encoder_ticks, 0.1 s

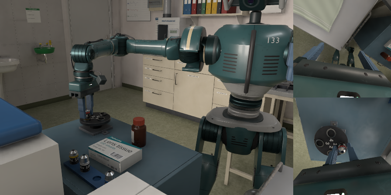R joints 58 91 -59 100 90 -89 -81, 366 -514 73, 1 0 -100, 100 -1 1, 31. L joints 126 27 -105 80 -59 98 -129, 484 133 284, 0 0 -100, 0 -100 0, 110. Torso joints 429. Base. Camera 1029 -10 381, -88 -36 -30, -38 92 0
2713,3087,1379,3185,3075,1038,1129,31,3480,2355,851,2961,1374,3158,581,110,429,0,0,2048

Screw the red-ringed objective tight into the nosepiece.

2702,3088,1389,3182,3081,1039,790,31,3480,2355,851,2961,1374,3158,581,110,429,0,0,2048
